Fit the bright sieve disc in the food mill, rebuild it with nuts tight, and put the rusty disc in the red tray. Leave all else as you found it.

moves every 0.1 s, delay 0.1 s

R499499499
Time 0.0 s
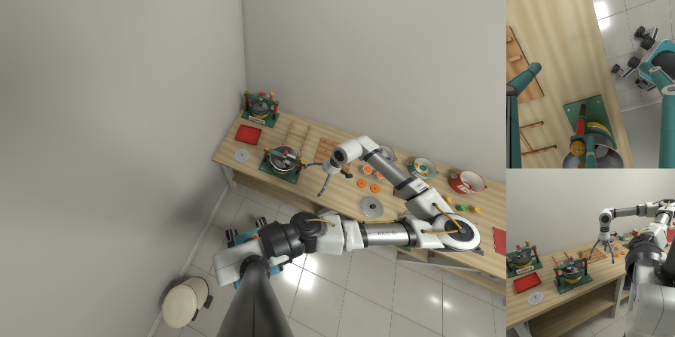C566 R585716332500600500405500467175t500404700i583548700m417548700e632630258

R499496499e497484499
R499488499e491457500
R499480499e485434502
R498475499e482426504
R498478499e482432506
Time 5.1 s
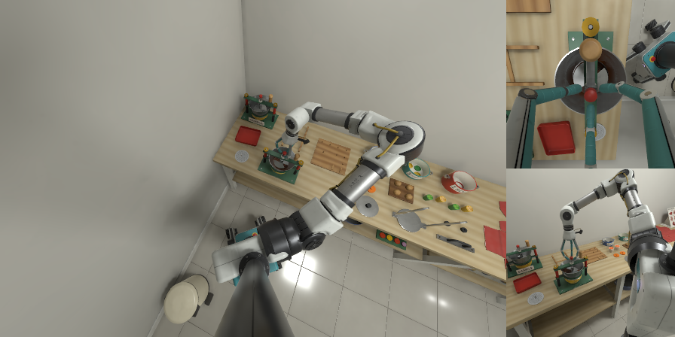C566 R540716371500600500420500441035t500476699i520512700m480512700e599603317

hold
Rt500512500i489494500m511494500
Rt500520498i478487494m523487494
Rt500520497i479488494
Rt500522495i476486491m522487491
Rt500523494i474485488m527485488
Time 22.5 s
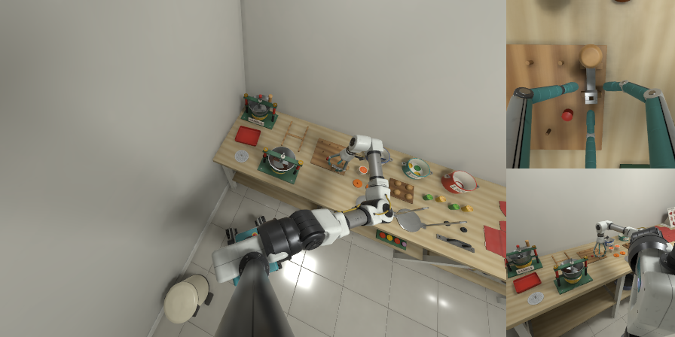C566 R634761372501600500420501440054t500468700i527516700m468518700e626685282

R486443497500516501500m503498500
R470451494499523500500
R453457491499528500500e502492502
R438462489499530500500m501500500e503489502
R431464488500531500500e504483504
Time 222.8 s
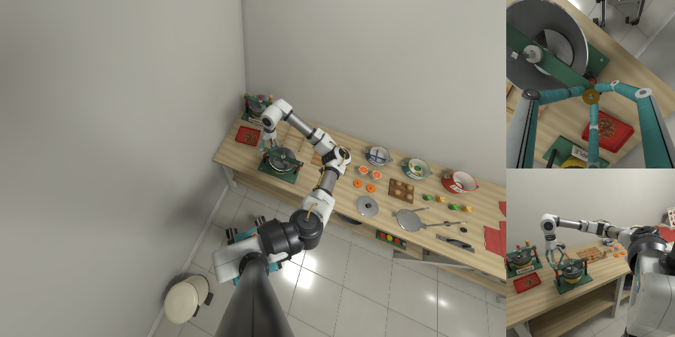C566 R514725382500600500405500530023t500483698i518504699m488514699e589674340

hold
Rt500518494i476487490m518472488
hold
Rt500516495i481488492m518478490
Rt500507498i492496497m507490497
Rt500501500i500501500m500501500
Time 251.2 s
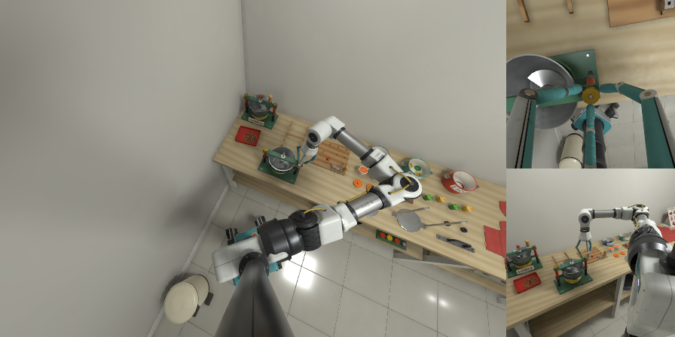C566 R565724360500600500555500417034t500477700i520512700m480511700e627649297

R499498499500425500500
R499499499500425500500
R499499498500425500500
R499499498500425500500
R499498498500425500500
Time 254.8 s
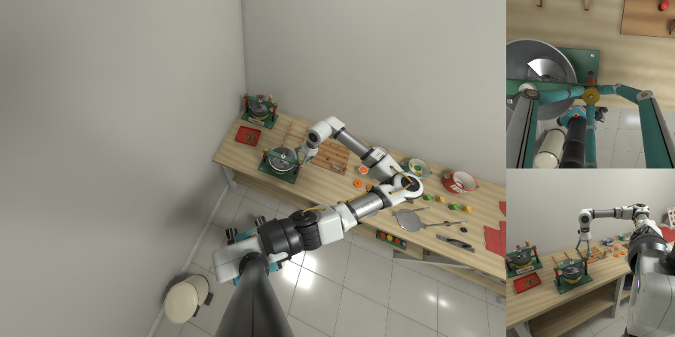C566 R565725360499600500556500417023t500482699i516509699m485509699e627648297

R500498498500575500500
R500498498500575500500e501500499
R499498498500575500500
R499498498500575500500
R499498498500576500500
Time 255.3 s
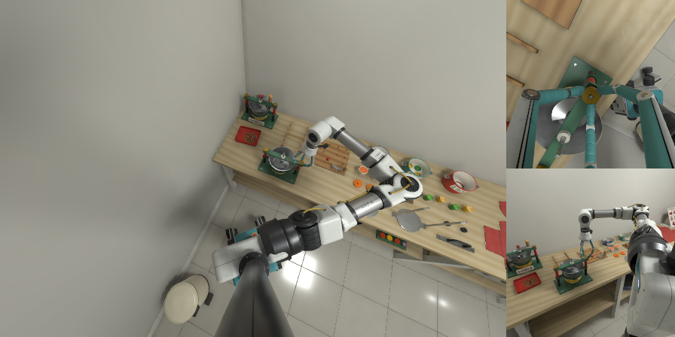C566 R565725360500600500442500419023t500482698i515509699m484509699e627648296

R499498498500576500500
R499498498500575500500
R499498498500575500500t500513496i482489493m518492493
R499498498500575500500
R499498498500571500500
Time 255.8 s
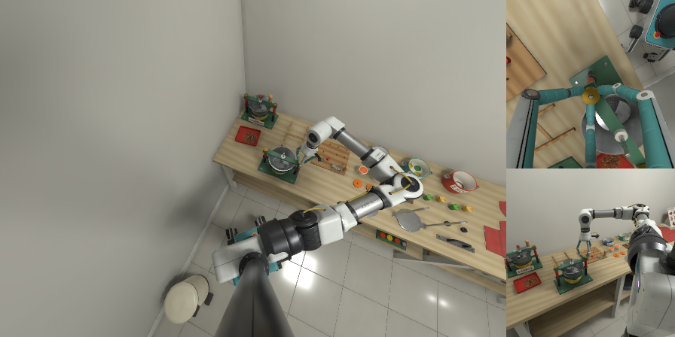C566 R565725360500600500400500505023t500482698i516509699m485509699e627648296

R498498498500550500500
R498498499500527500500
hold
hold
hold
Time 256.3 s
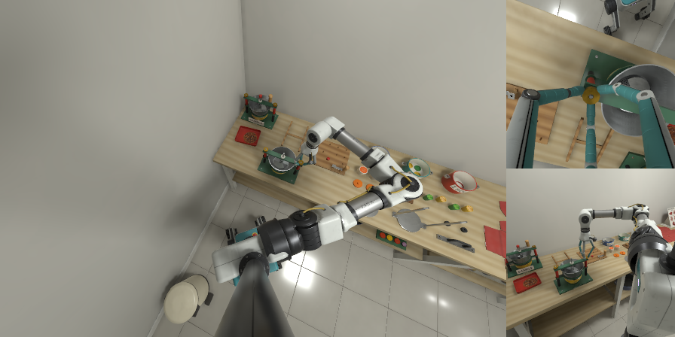C566 R565725360500600500418500557023t500482699i516509699m485509699e627648297

Rt500509497i486493495m513493495
R499498498500495500500t500503500i495498499m504498499
R499498498500474500500t500499500i501500500m500501500
R499498498500451500500t500499500i501501500m499501500
R499498499500433500500t500498500i502500500m499501500
R499498499500426500500t500498500i502500500m500502500
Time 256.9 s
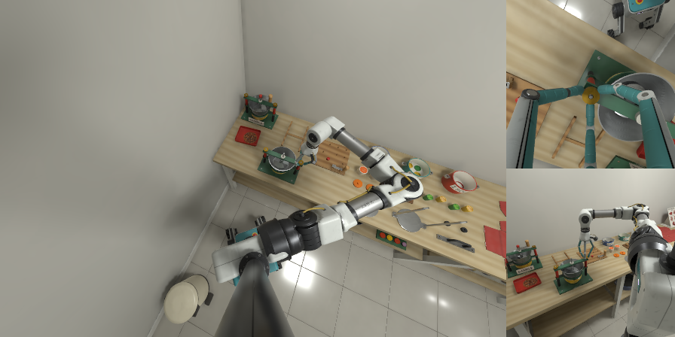C566 R565725360500600500403500526028t500480699i517510700m482510700e627648297

R499499499500424499500t500498500i502500500
R499499498500424500500m499501500
R499499498500424500500i502501500m498501500
R499498499500424500500i501501500
R499498499501424500500
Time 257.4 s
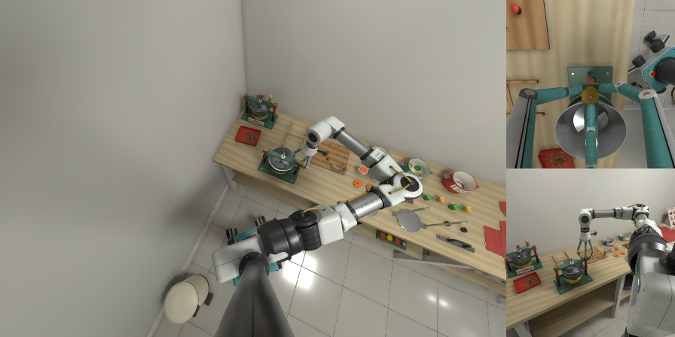C566 R565725360500600500434500425032t500478699i520511700m481512700e627648297

R499499499501424500500t500499501
R499499499500424500500
R499499498500424500500
R499498499500425500500
R499498499500425500500
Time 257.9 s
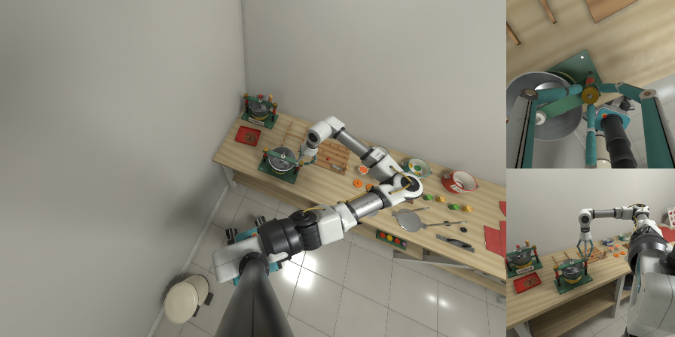C566 R565725360500600500529500404034t500477700i520511700m480512700e627648297

R499498499500424500500
R499499499500424500500
R499499499500424500500
R499499499500424500500
R499499498500424500500e502500498
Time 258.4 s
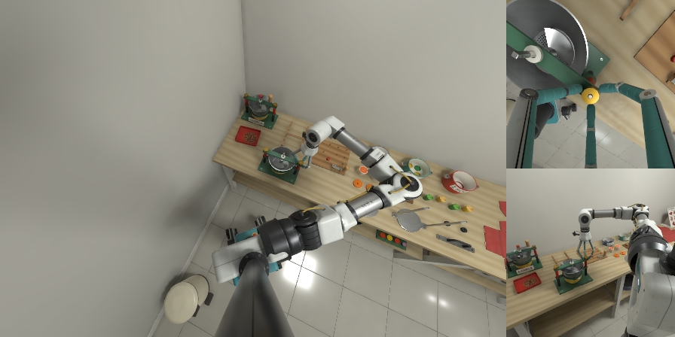C566 R565725360500600500599500483034t500477700i520511700m480512700e627648297

R499499499500424500500
R499498499500424501500
R499498499500424500500
R499498499500424500500
R498499499500428500500
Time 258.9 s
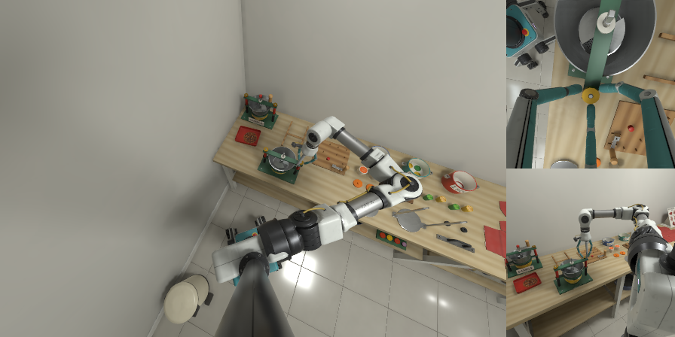C566 R565725360500600500558500582034t500477700i520511700m480512700e627649297

R499499499500449500500
R499499498500473500500
hold
hold
hold
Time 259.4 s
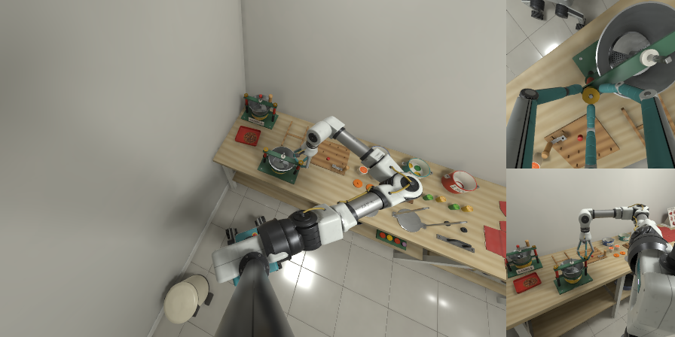C566 R565725360500600500494500600034t500477700i520511700m480512700e627648297

Rt500504500i497498500m502498500
R499499499500501500500t500506500i495497500m504497500
Rt500506500i495497500m504497500
R499499499500505500500t500501500i499500500m505497500
R499499499500526500500t500505498i494497498m505497498
R499499499500550500500t500513495i484492494m514492494
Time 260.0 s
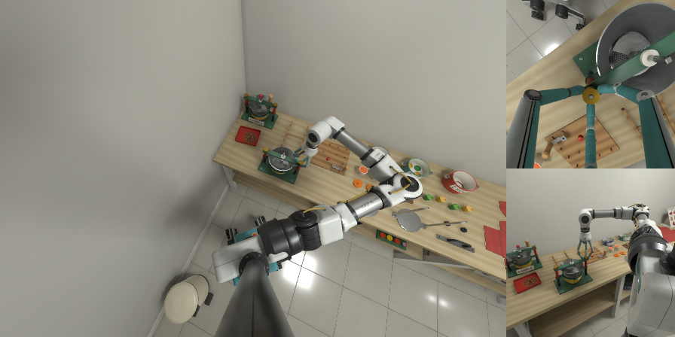C566 R565725360500600500495500600026t500481700i518510700m483510700e627648297

R499499499500567500500t500517494i478489492m518488492
R499498499500574500500t500515495i479490492
R499498499500575500500i479491492
R500498499500576500500
R500498499500576500500t500515495i478491492m518486492
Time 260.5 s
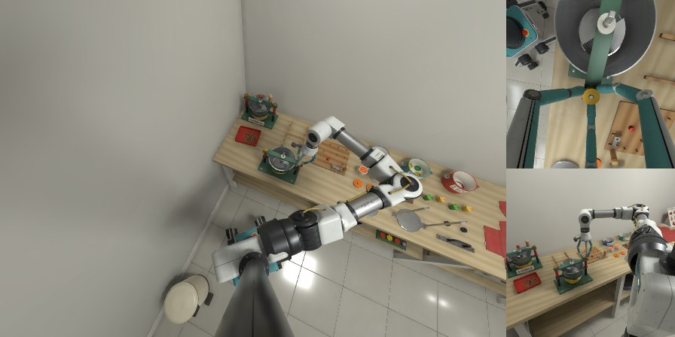C566 R565725360500600500574501567023t500483699i517508699m485510699e627648297

R500498499500576500500t500518494i475490491m521485491
R500498498500576499500t500520493i473489489m523484489
R500498498500576499500t500521493i472489489m525483489
R500498498500576499500
R500498498500576500500
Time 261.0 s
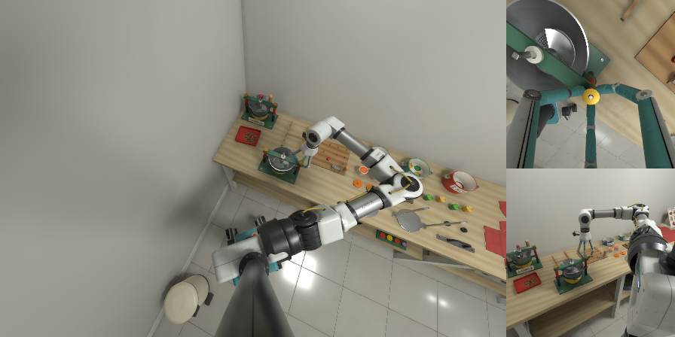C566 R565725360500600500593500462022t500483699i516507699m485509699e627648297

R500498498500576500500
R499498498500576500500
R499498498500576500500
R499498498500576500500
R499498497500576500500t500517494i475493491m520483491
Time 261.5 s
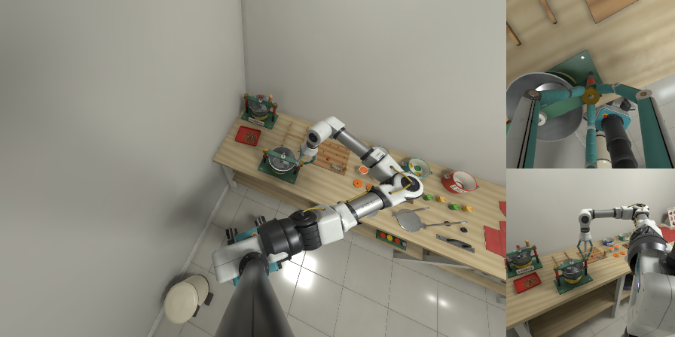C566 R565725360500600500506500400022t500483699i516507699m485510699e627648296

R499498497500573500500t500519493i471494489m522480489
R499498498500560500500t500520493i469495489m522477489e501503500
R498498498500544500500i468497489m521476488
R499498499500491500500i468499489m519473488e500497498
Ri467501489m518471488
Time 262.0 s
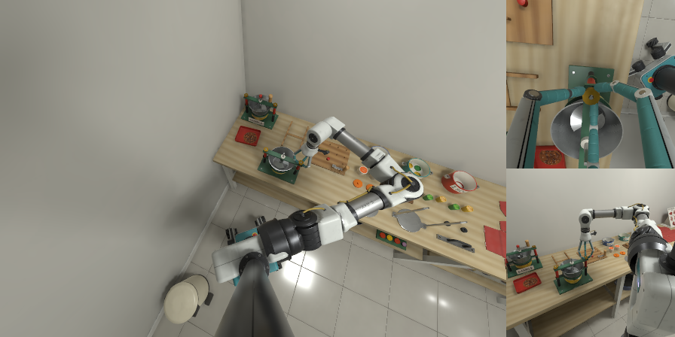C566 R565725360500600500422500438022t500484699i517503699m488514699e627648296

Ri466502488m517470488
R498498499i469499489m520473488
hold
Rt500514496i480495494m517484493
Rt500504499i494500499m505494499
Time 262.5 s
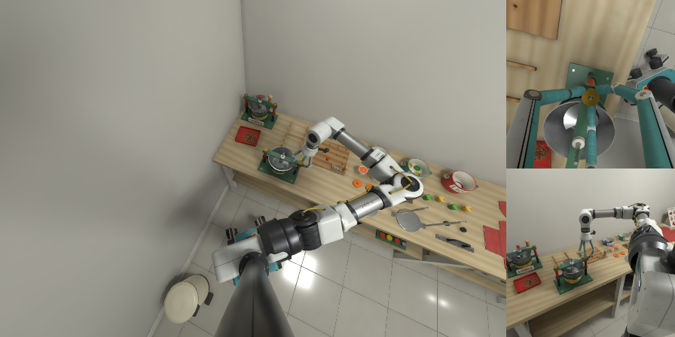C566 R565726360500600500436500423022t500484699i515506699m483512699e627648297

Rt500499500i500501500m499500500
Rt500499500i501501500m498500500
R498497499t500498500i501502500m498500500
R498488499t500498500m498501500
R499479499t500493500i505505500m495502500
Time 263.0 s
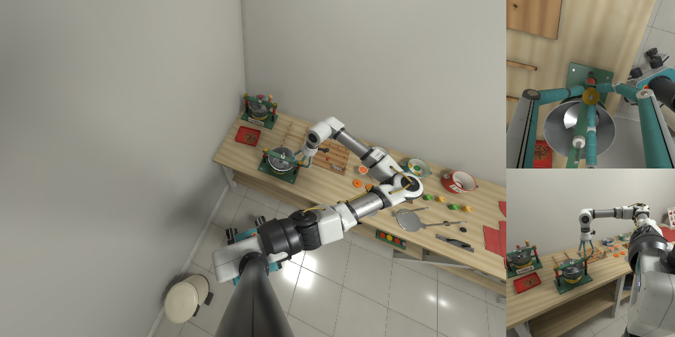C566 R565725360500600500436500424029t500481699i518508700m481513700e627648297

R502470499500501500500t500488500i511509499m490505500
R509471500500502500500t500489500m492503499
R523481503500504499500i506505500m495501500
R537496505500504500500i501501500
R553511507500505500500
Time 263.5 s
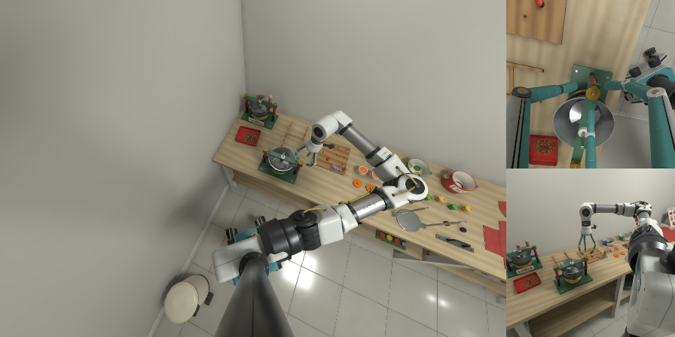C566 R572716362500600500433500426052t500468699i529516699m472516700e628643293

R563521509500505500500i499500500
R569527510500505500500
R570530510501504499500
R570531510501504499500
R570531510501505499500
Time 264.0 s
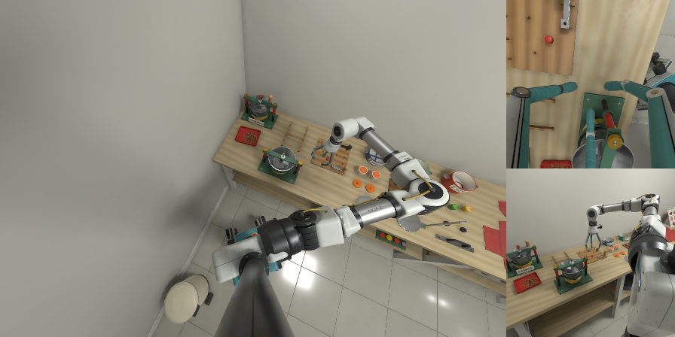C566 R597726366500600500429500430052t500468699i528516699m472516700e629634285

R570530510500505500500
R569531509500505499500
R563532508501504499500
R554534507501505499500
R537538505501505499500
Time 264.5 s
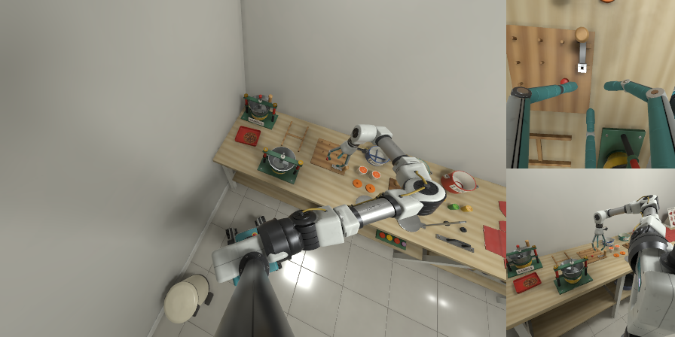C566 R626740371499600500424500435052t500468699i528516699m472516700e629635286

R520542502500505499500
R506542500501504499500
R500536499501504499500
R499522499
hold
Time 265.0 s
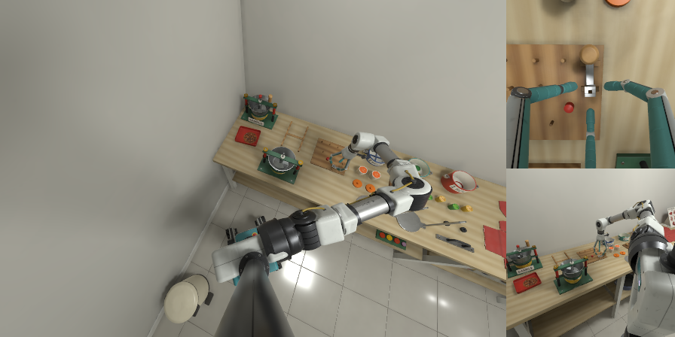C566 R633757372500600500420500440052t500468699i528516699m472516700e628643291

hold
hold
hold
R499509499500499500500
R500518499499497500500
R500523499
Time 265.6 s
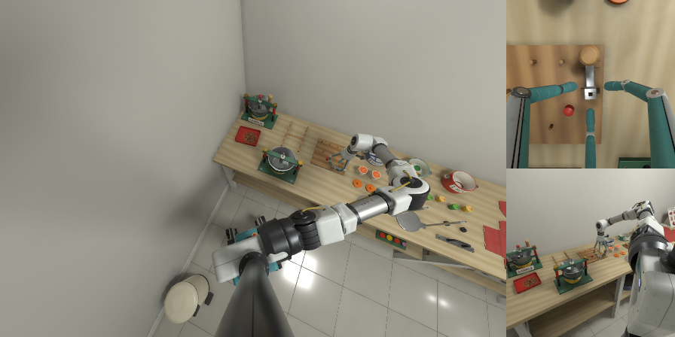C566 R634759372500600501419501441052t500468699i528516699m472516700e628644292

R501519499500498500500
hold
R499503498
R499499499
hold
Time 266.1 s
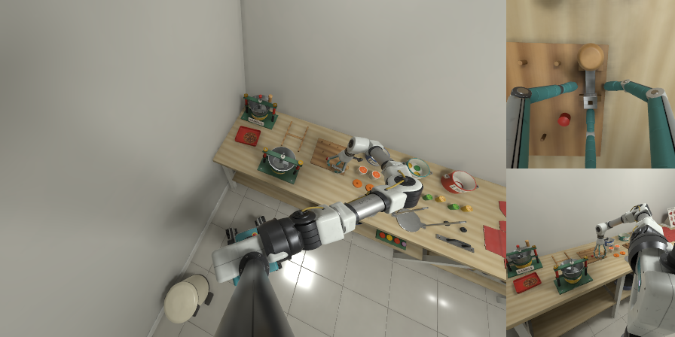C566 R634767372500600500421500439052t500468699i528516699m472516700e628648294

hold
Rt500518501i483490501m511494500
hold
Rt500515500i487492500
Ri496497499
Rt500506498i494497498m506497499
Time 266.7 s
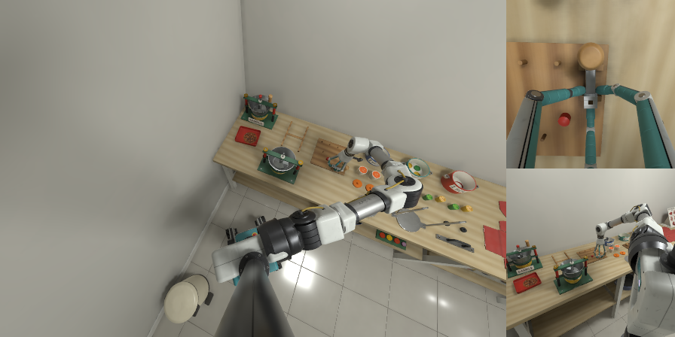C566 R634767372500600500421500439024t500484701i514508701m480511700e628648294

Rt500508497i492495497m508495498
Rt500510497i489494496m510494497
Rt500511496i487493495m512492496
Rt500512496i486493494m514490495
Rt500512497i484492494m515488494
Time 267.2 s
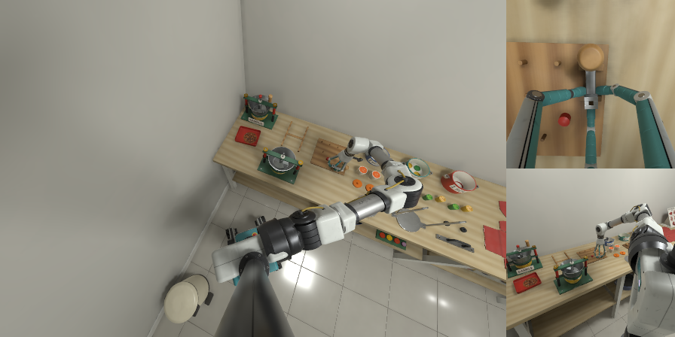C566 R634767372500600500421500439022t500486700i513508700m481512700e628648294

hold
hold
hold
R499488499
R497477499
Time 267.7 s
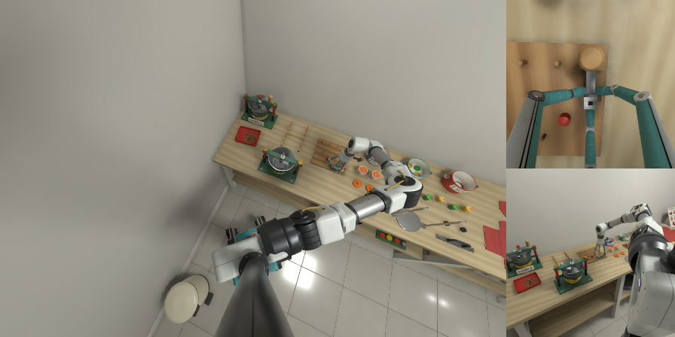C566 R634767372500600500421500439021t500486700i512508700m480511700e628648294

R489464499
R477457499e502489491
R460455501
R446456503
R437457503
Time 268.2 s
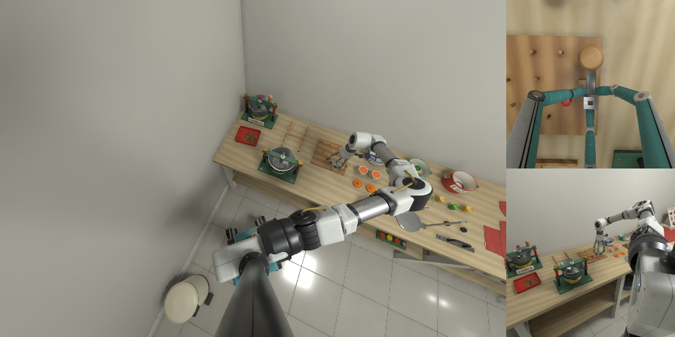C566 R627753372500600500421500439021t500486700i512508700m480511700e628642290

R434458503
R433458503
R433458503
R433458504
R434458504
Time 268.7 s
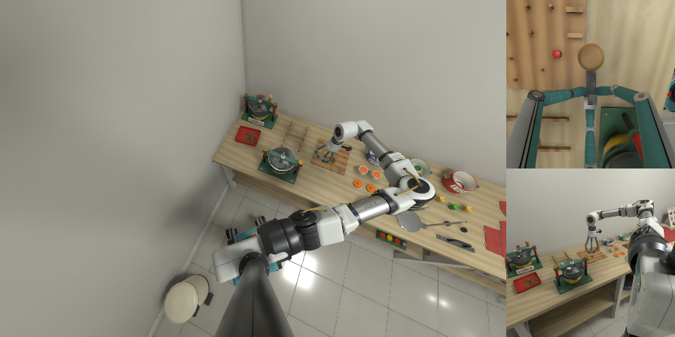C566 R600736374500600500421501439021t500486700i512508700m480511700e628642291

R433459503
R433460503
R431462503
R430465503e472542548
R429468503e464537553
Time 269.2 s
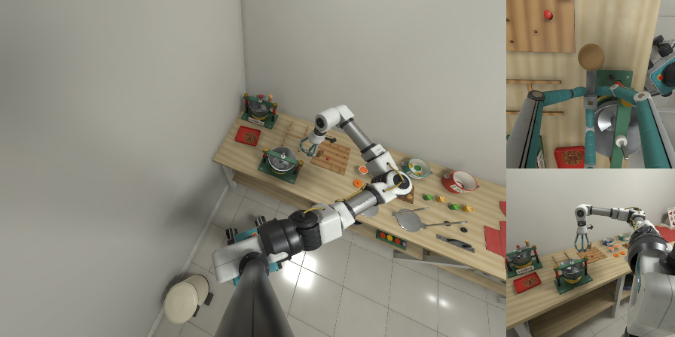C566 R572719376500600500421500439021t500486700i512508700m480511700e624656304

R429471503e462521552
R435478503e465508545
R445486503500501500500e471498535
R462500501e483494520
R477510499e493497508
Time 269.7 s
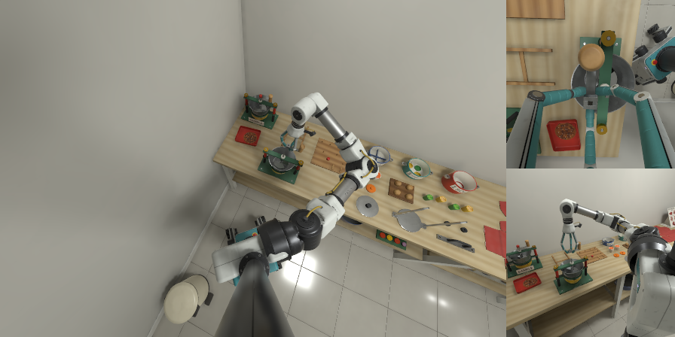C566 R542708377500600500421500439021t500486700i512508700m480511700e607665327

R490512498
hold
hold
hold
hold
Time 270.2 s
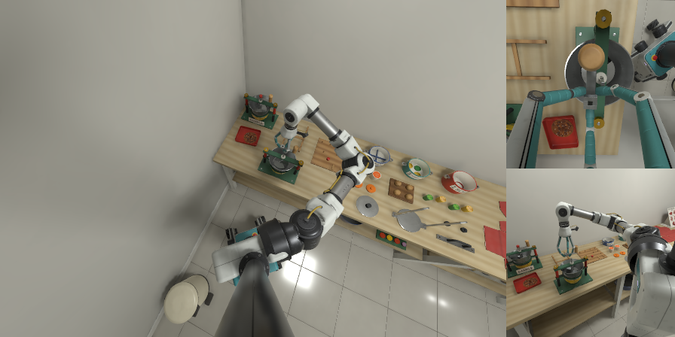C566 R539712377500600500421500439021t500486700i512508700m480511700e607665327

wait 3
R500498499
hold
hold
R502499493500499499500
R504499487500498499500
R506500482
R506500481500498500500
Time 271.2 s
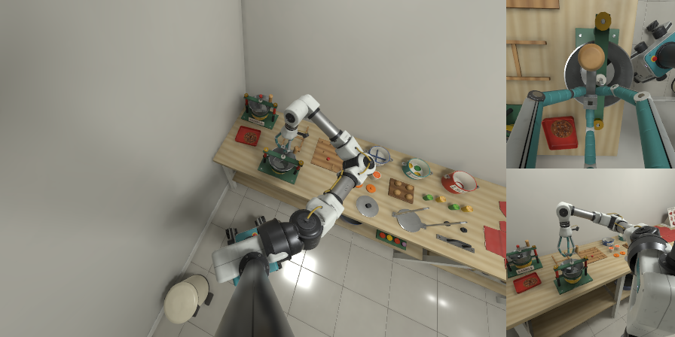C566 R540712376501600500421500439021t500486700i512508700m480511700e608665326

R505504484
R503507488500498500500
R501506493
hold
hold
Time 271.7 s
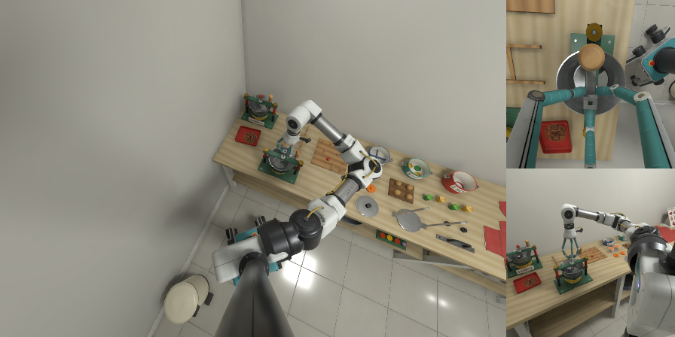C566 R542714371500600500423500437021t500486700i512508700m480511700e612664322

hold
R500500498
R500502498
R499505498
R499506499
R499506499
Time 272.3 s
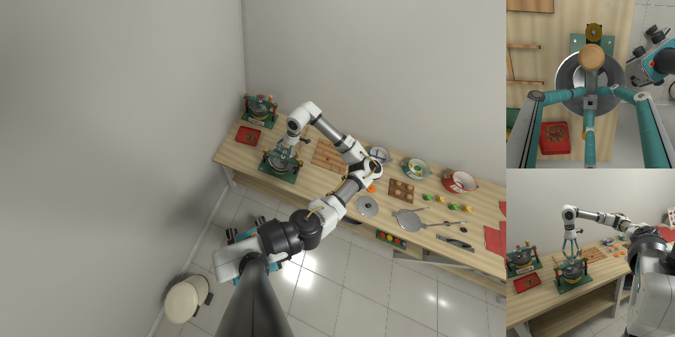C566 R542716370501600500423500436021t500486700i512508700m480511700e612664321

R499506499
R499506499
R499506499
R499506499
R500506499
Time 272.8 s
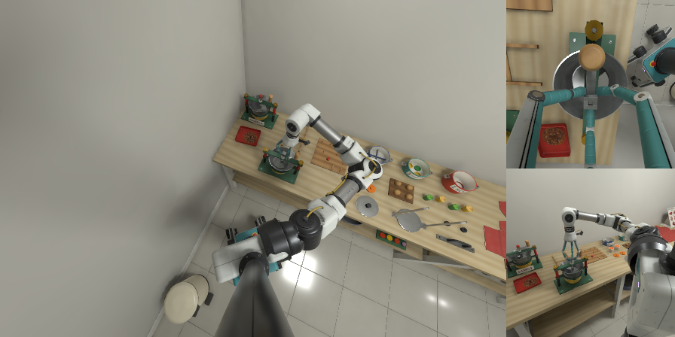C566 R542719370501600500423500436021t500486700i512508700m480511700e612665321

R500506498
R500504498
R499502498
hold
hold
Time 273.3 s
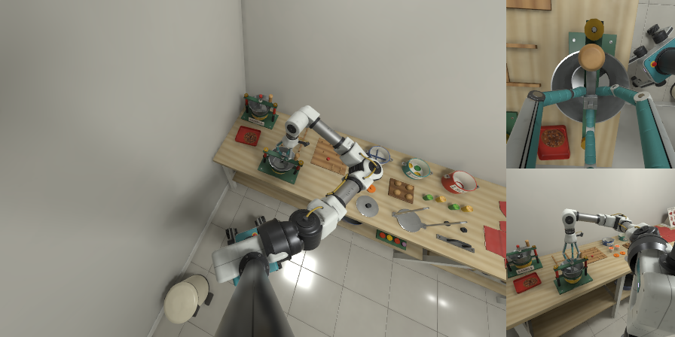C566 R542721370500600500423500436021t500486700i512508700m480511700e613665320

hold
Rt500486500i512507500m493504500
Rt500483499i517510499m487507500
Rt500485498m483510500
Rt500487499i513507500m492506500
Rt500496501i502501501m502500500
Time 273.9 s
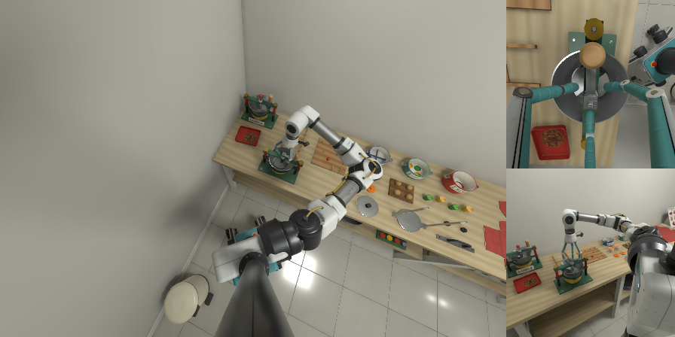C566 R542722370501600500423500436055t500470698i528517699m466518700e613665320

Rt500500501i498498501m507497500
Rm506497499
Rt500502500
Rt500501500m502499500
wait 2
R499489499t500499500i501500500m499500500
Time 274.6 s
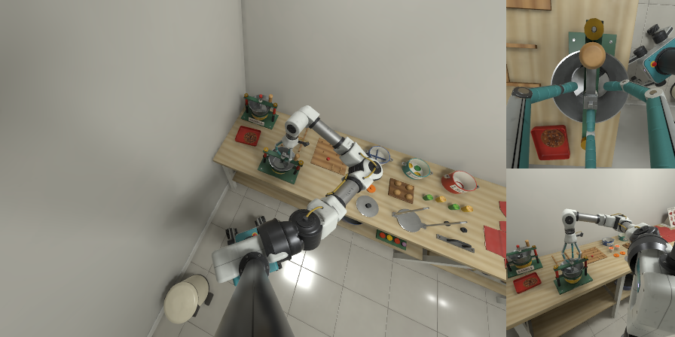C566 R542721370501600500423500436050t500468699i527516700m473516700e613665320

R499477499
R499459499
R500448499
R502445500e495486508
R507452500e501481502
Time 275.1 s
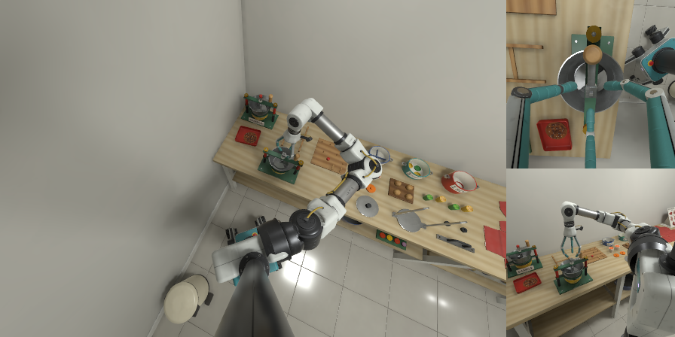C566 R542708371500600500423500436052t500468699i528516700m472516700e611664322

R521468503
R537484505
R554499509
R565509512
R569521513
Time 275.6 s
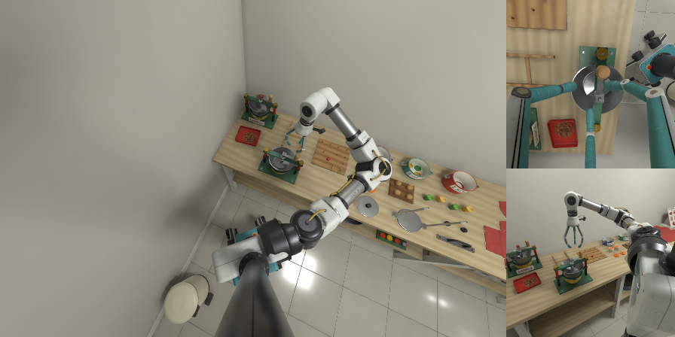C566 R556699373500600500423500436052t500468699i528516700m472516700e615657318

R568532512
R563543511
R559549511
R556552510
R555553510
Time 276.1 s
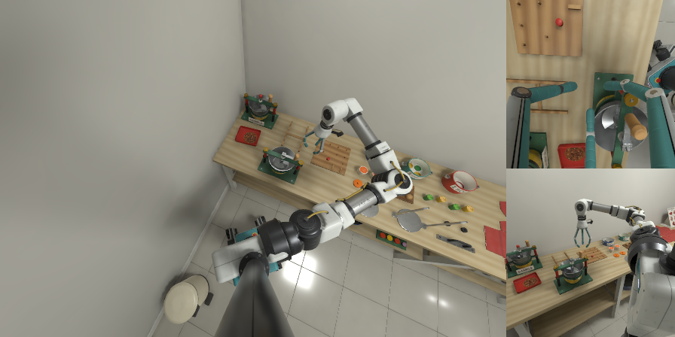C566 R585717380500600499423500436052t500468699i528516700m472516700e625652301

R554554509
R554554509
R555554510
R555553510
R554553510
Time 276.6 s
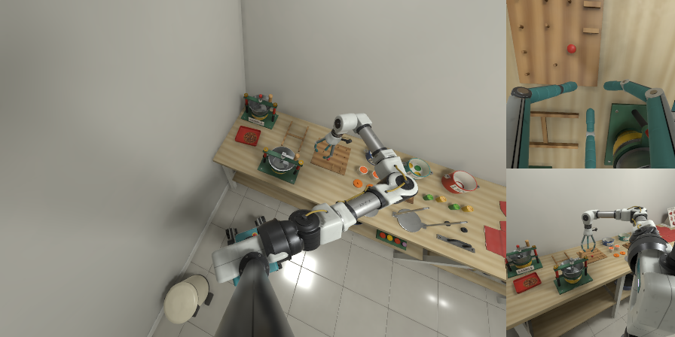C566 R607739384500600499423500436052t500468699i528516700m472516700e627652298

R551550509
R543542507
R532532506
R519518503
hold
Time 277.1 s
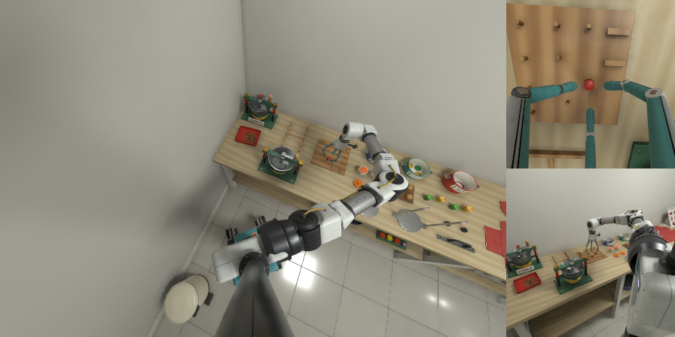C566 R626758388500600499423500436052t500468699i528516700m472516700e624657302

hold
hold
hold
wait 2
R498497499
hold
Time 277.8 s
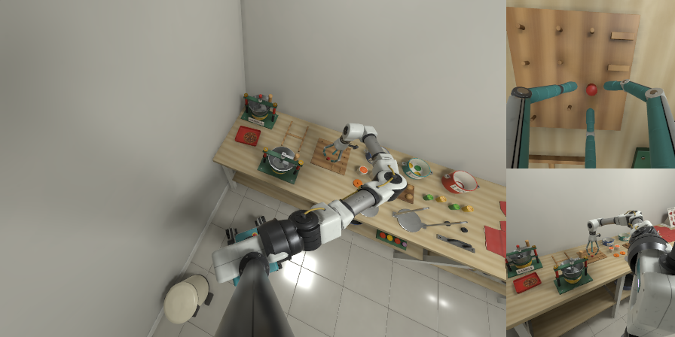C566 R627759388501600500423500436052t500468699i528516700m472516700e624658302

hold
hold
R499508498
R498517497500501500500
R498521497
R499518498
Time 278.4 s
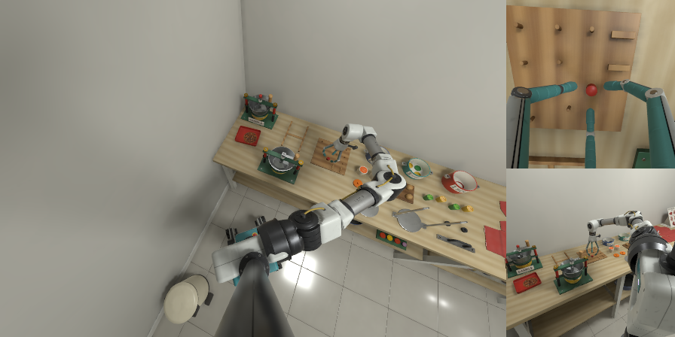C566 R627763388501600500423500437052t500468699i528516700m472516700e624660303

R499510498
hold
hold
hold
Rt500512500i489494500m511494500
